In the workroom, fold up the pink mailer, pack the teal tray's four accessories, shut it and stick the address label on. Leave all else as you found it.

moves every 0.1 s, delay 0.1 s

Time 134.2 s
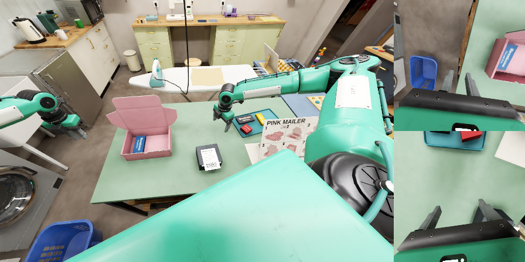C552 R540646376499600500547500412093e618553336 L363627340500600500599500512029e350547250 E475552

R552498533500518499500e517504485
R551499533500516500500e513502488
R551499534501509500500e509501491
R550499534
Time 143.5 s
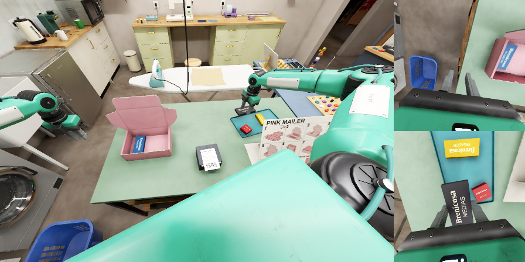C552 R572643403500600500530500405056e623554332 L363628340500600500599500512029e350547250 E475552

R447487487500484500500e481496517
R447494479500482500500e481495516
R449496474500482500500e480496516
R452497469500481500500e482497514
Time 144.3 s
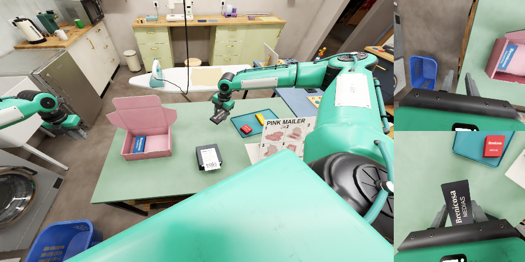C552 R527639379500600501577500437056e608551343 L363628340500600500599500512029e350547250 E475552

R455499464499481500500
R455498465500481500500
R454499466500482500500
R453500469500482501500e458499518
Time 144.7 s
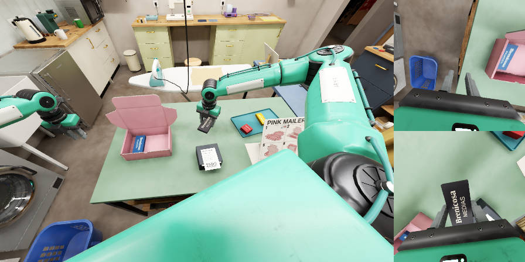C552 R509639366501600500591500458056e595550351 L363627340500600500599500512029e350546250 E475552

R451500473500481501500e453498517
R448501477500481500500e447501517
R446501481500482500500e444503514
R446502487500482501500e443504510
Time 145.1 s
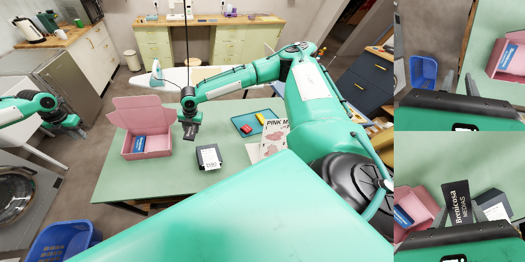C552 R486640356500600500599500486056e572551358 L363628340500600500599500512029e351547250 E475552

R446504491500482501500e443506506
R444502496500484501500
R444503500500488500500
R445503502
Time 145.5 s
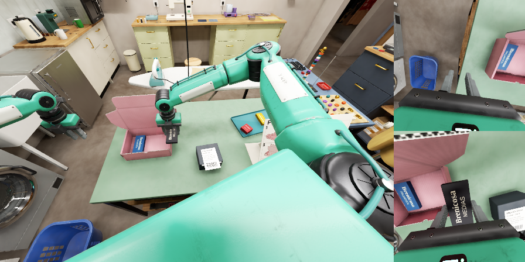C552 R458641354500600499599500511056e548552360 L363627340500600500599500512029e351546250 E475552

R445504503
R447508505501500501500e447514490 Le501502503
R451516505e451517487
R466532504e460525487
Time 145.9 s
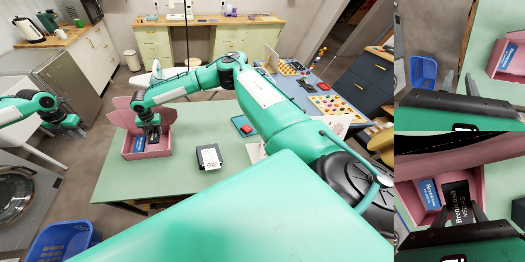C552 R437646356500600499599500511056e525559356 L364628340500600500599500512029e351547250 E475552

R482546502
R495548502
R501543501
R503532501
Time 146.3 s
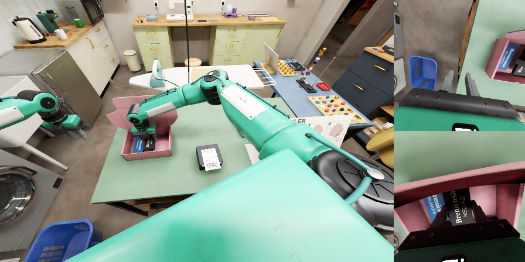C552 R432666356500600500599500511056e517573351 L364628339500600500599500512029e351547250 E475552

R502522500e494514495
R502511500
hold
hold
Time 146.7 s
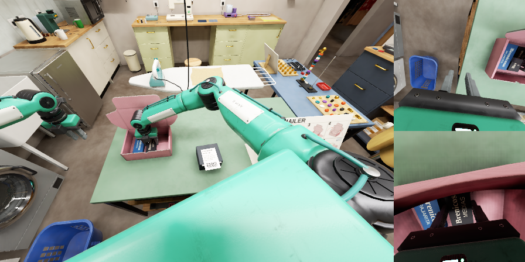C552 R432671357500600500599500511056e516575351 L363627340500600500599500512029e351547250 E475552

hold
R501499500
hold
hold
hold
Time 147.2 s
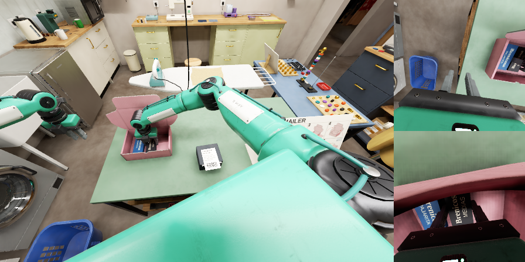C552 R432671357500600500599500511056e516575350 L363627340500600500599500512029e351547250 E475552

R502499500500500500510
R502499500500500500508
hold
R502485499
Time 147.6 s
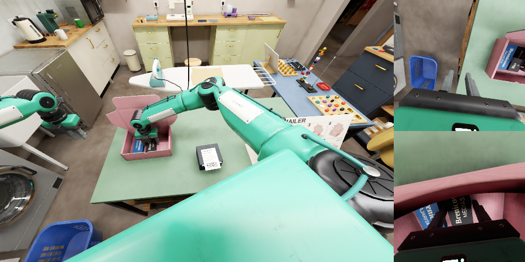C552 R432671357500600500599500511064e516575350 L364627340500600500599500512029e351547250 E475552

R502467499
R508453499e513472509
R517447499e519466511
R533456501e533470513
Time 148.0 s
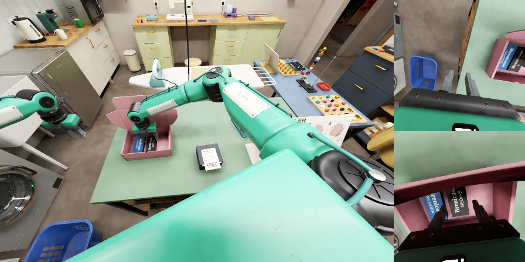C552 R435653357500600500599500511064e523563355 L364627339500600500599500512029e351547250 E475552

R549472501e546479514 Le502501505
R559487501e553487512
R562495502499499500500e556492507
R562499502e556495505
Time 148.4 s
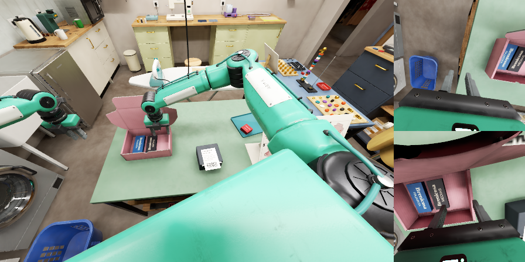C552 R458645357499600500599501512064e545555359 L363627340500600500599500512029e351546250 E475552

R563501501e556496501 Le501502502
R562501501e555496497
R562500502500499499500e556497494 Le501506502
R561498505e557498490
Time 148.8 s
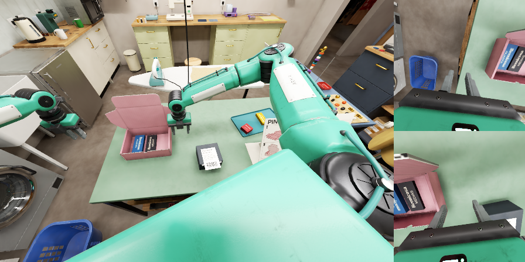C552 R488644359499600500599500513064e571552358 L363626340500600500599500512029e351547249 E475552

R561499508500499500503e555497487 Le502498505
R561501510e554499483
R560499512e551498480
R559501513e549502477
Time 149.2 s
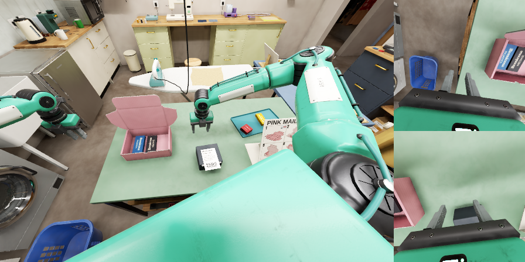C552 R515646364499600500599501513067e596552350 L363627340500600500599500512029e350547250 E475552

R558499515e545502475
R557499515500499499500e544501473
R558499515e539503472
R558500516500499500500e537503470
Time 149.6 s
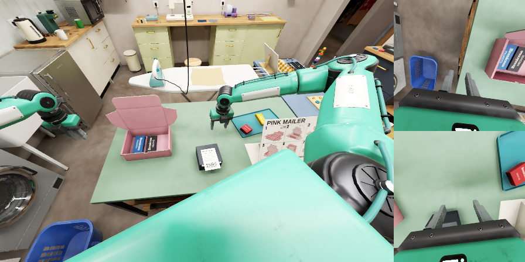C552 R537646370500600500599500514067e617553337 L363627340500600500599500512029e350547250 E475552

R557499518e531504472
R556499521
R555499522
R554500525500499499500
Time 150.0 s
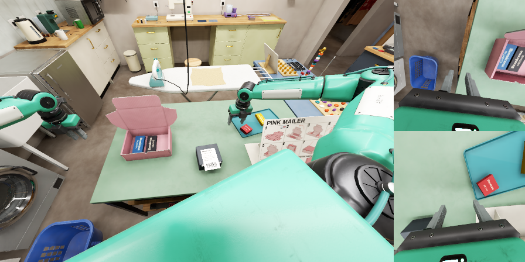C552 R562646379499600500599501515067e630555324 L363627340500600500599500512029e350547250 E475552

R553499527
R553499527
R553499528
R552499529
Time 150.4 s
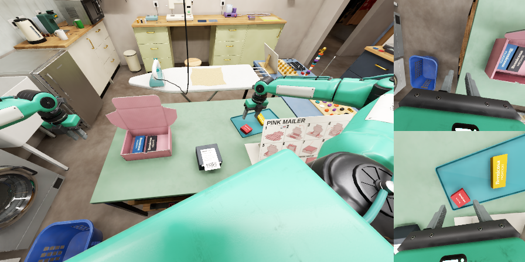C552 R589646393499600499599501516067e634557318 L363627340500600500599500512029e350547250 E475552

R552499529e498498503
R548498526e496498506
R541498522e495499507
R530500517e494501509
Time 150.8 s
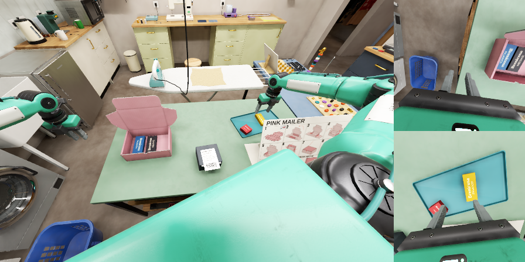C552 R609646403499600499599501516067e633557319 L363628340500600500599500512029e350547250 E475552

R520502511501499499500e494501509
R510502505e496500506
Re498500504
hold
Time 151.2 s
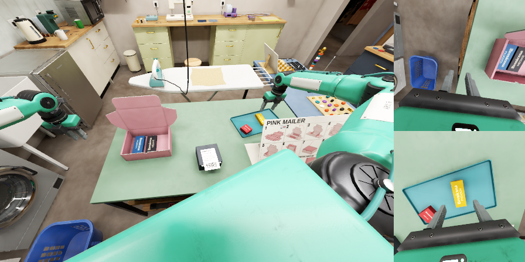C552 R613647406500600500599500517067e632557321 L363627340500600500599500512029e350547250 E475552

hold
R499517499
R499535500
R499542500
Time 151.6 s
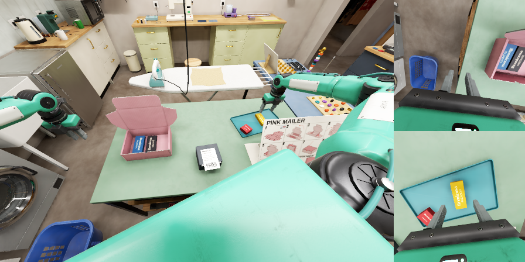C552 R613657406500600500599500517067e630558324 L363627340500600500599500512029e350547250 E475552

R500539500501501500500
R500528499
R500515498
R499509498
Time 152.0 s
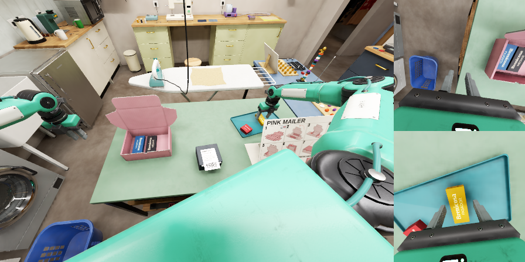C552 R613669406500600500599500516067e626562328 L363627340500600500599500512029e350547250 E475552

R499507499
R499504499
hold
hold
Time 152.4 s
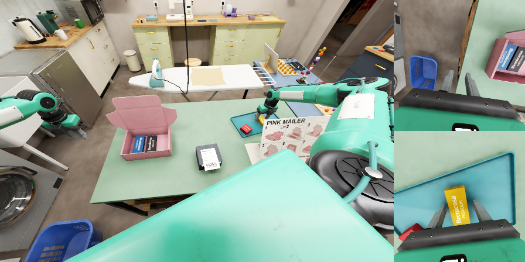C552 R613671406500600500599500516067e625563329 L363627340500600500599500512029e350547250 E475552

R500498498500500500460
R500498499500500500460
R500498499500500500460
R499499499500500500490
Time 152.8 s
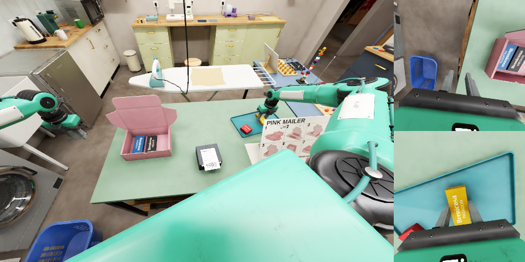C552 R613671406500600500599500516040e625563329 L363627340500600500599500512029e350547250 E475552

R499497499500500500490
R499493498500500500490
R500486498
R500474499
R500468499
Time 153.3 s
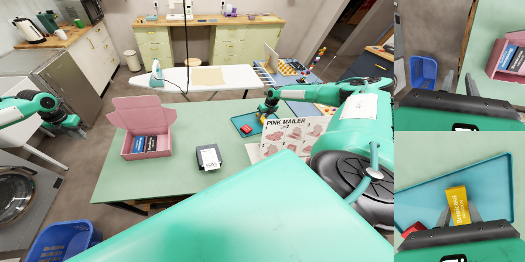C552 R613667406500600500599500516040e627562327 L363627340500600500599500512029e350547250 E475552

R500478498
R499491498
hold
hold
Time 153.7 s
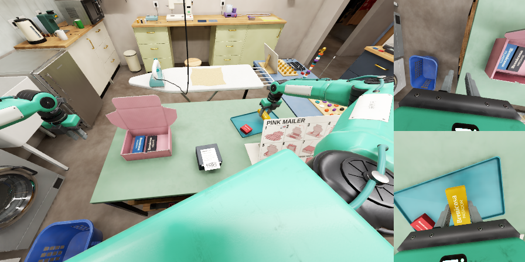C552 R613660406500600500599500516040e629560325 L363627340500600500599500512029e350547250 E475552

R484479501
R467460502
R455458500
R450466499e491490510 Le501501502
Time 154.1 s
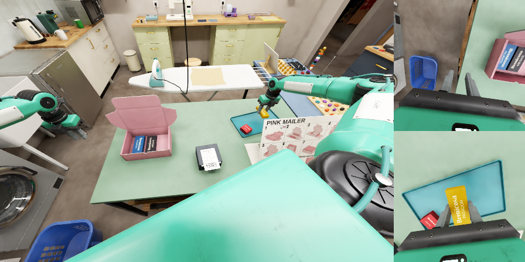C552 R604649407500600501599500516040e629557324 L363627340500600500599500512029e350547250 E475552

R446476498e486490514
R443483497e483493518
R442490492e481495519
R443493488500501500500
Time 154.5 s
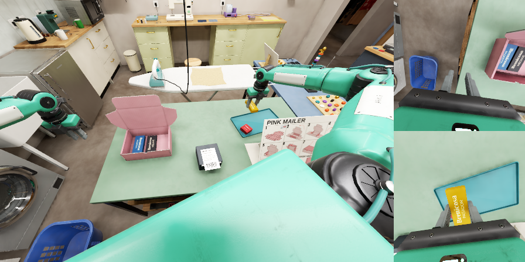C552 R580640407500600500599500516040e624554331 L363627340500600500599500512029e350547250 E475552

R444495483
R445496477
R447498472e483496514
R449498468500501501500e481495515
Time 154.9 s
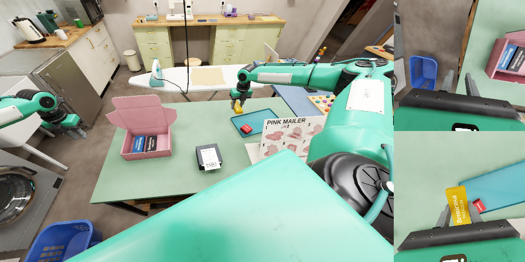C552 R555638399501600501599499515040e617552337 L363627340500600500599500512029e350547250 E475552

R452498465e483497513
R453499463499501500500e481498514
R454499462e477498516
R454499462e476498516
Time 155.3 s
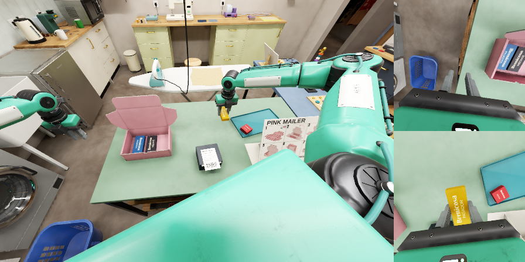C552 R531638382501600500599499513040e609551343 L363627340500600500599500512029e350547250 E475552

R454499462e472498517
R453499463500501501500e467497518
R452499466
R450500469
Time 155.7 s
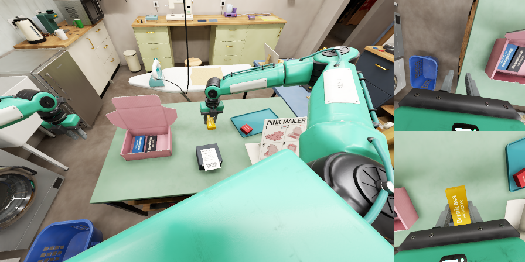C552 R510638367500600501599500512040e596549350 L363627340500600500599500512029e350547250 E475552

R448501473499501500500
R446501477e446502517
R444502483e442502515
R443503489e441504511
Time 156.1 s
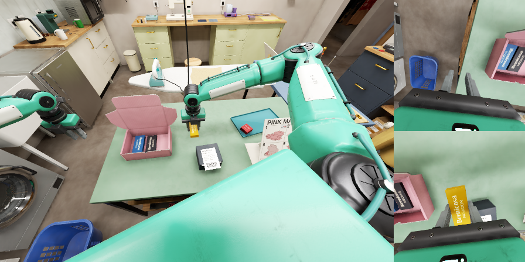C552 R489639358500600500599500511040e573550358 L363626340500600500599500512029e350546250 E475552

R443504495
R443506501
R443508505
R448516506e445516496
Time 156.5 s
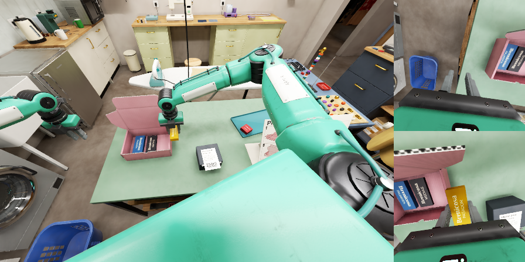C552 R460643357501600499599500511040e548555360 L363627340500600500599500512029e351547250 E475552

R462532505501500501500e456521494
R479546504
R493549503
R501545502
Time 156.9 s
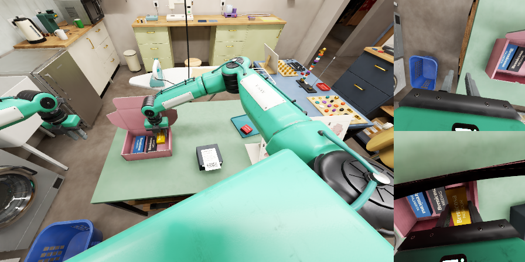C552 R449659358501600499599500511040e534567357 L364628340500600500599500512029e351547250 E475552

R503534500
R502523500
R501511500e495507498
hold
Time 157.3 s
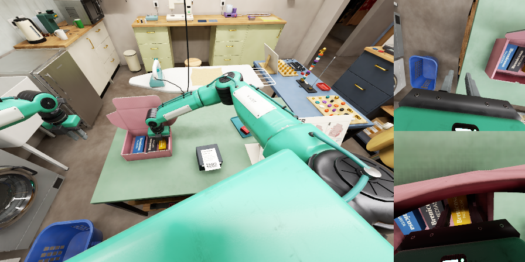C552 R448672359500600500599500511040e532574356 L363628339500600500599500512029e351547250 E475552

hold
hold
R502501500500500500510
R502501500500500500508
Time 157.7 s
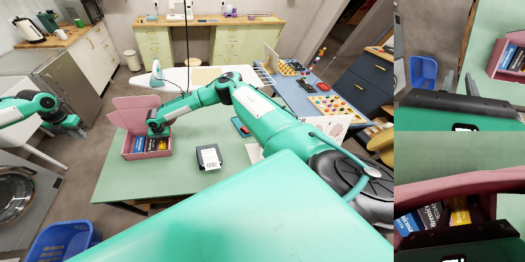C552 R448672359500600500599500512040e531573356 L363627340500600500599500512029e351547250 E475552

hold
hold
R501495499
R501479499
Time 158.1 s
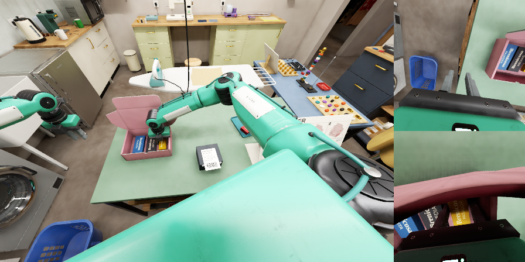C552 R448671359500600500599500512048e532573356 L363628339500600500599500512029e351547250 E475552

R503461500
R509450501e512471506
R518448502e521467507
R534460505500498500500e535473507
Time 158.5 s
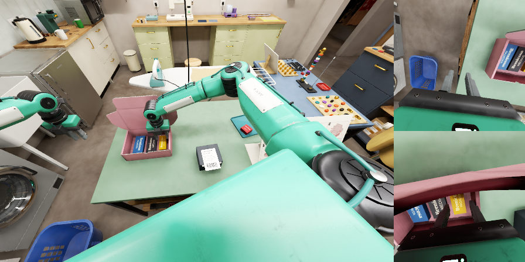C552 R454649360500600500599500512048e539559359 L363627339500600500599500512029e351546250 E475552

R550477508500496500505
R558488511500494500500
R561497511499493499506e554494499
R560500511500492499500e551496496
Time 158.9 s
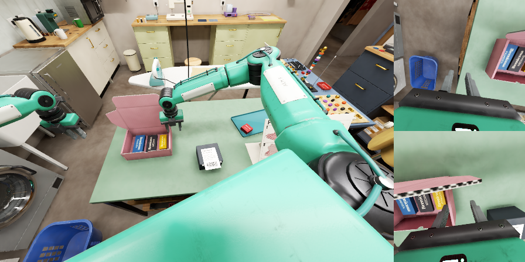C552 R478645364500600500598500521059e562554359 L363626339500600500599500512029e350547250 E475552

R559500510500492500506e552497492
R560500510500492500500e552498489 Le501502502
R559499510500492499506e552500486
R559498510500493499500e547498484
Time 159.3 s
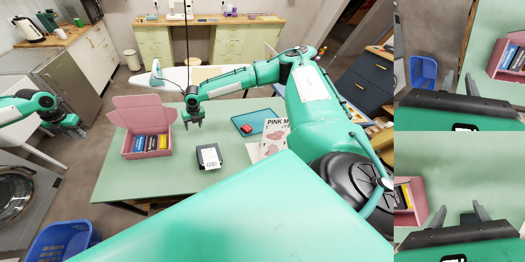C552 R501645368500600501595500532071e586553354 L363627340500600500599500512029e350547250 E475552

R559501510500493500506e548501480
R558499511500492500500e545499478
R559500510500492499505e545500475
R558499511500493500500e542502473
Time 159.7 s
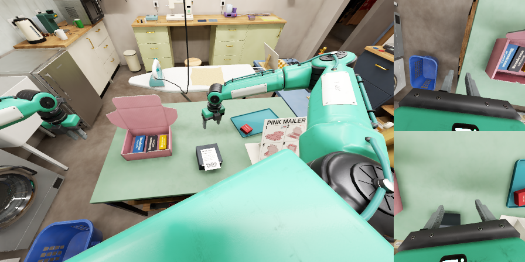C552 R531646374500600500590500544082e608553343 L363627340500600500599500512029e350547250 E475552

R559500510500493500500e538503472
R559499510500492499500e534503472
R558499511500493499500e531504472
R558499511500495500500e528504471
